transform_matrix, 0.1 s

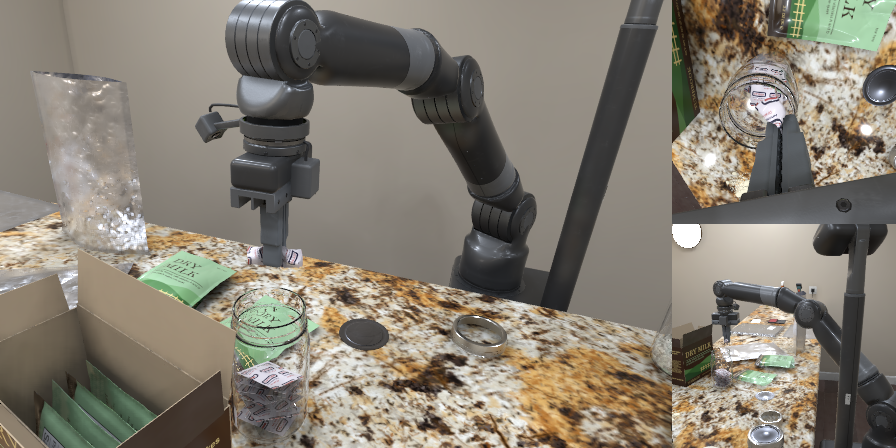R 335 643 220, 0 0 -100, 5 -100 0, 2. Camera 140 1046 453, 27 -88 -40, -95 -32 6
matrix: 0.999 0.054 0.000 0.335 0.054 -0.999 -0.003 0.643 0.000 0.003 -1.000 0.220; gripper: 0.002

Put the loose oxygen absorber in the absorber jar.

matrix: 0.991 0.132 0.001 0.321 0.132 -0.991 -0.003 0.674 0.000 0.003 -1.000 0.215; gripper: 0.000
